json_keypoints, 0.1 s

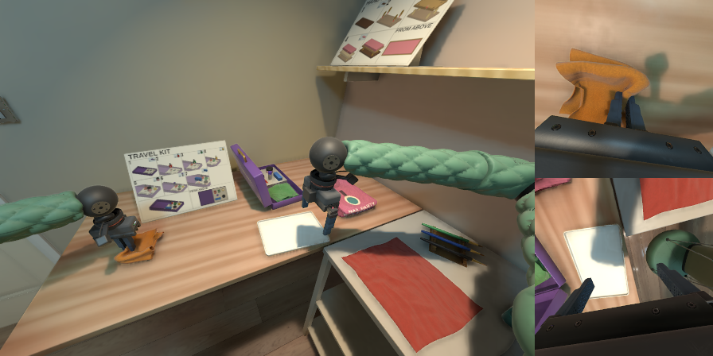R 520 -219 152, 0 0 -100, -98 -20 0, 110. L 602 399 15, 1 0 -100, -7 100 0, 9. Base. Camera 147 -13 548, 83 -13 -54, -15 -99 0
{"right": {"points": [520.2, -218.8, 271.9, 583.8, -205.7, 151.9, 456.5, -231.9, 151.9]}, "left": {"points": [601.0, 399.9, 135.0, 600.7, 413.6, 14.9, 602.8, 385.1, 15.1]}, "base": [0.0, 0.0, 0.000]}

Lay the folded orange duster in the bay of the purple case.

{"right": {"points": [520.4, -218.7, 272.0, 584.0, -205.6, 152.0, 456.7, -231.8, 152.1]}, "left": {"points": [601.9, 400.1, 130.7, 600.6, 411.6, 10.6, 602.3, 387.3, 10.8]}}
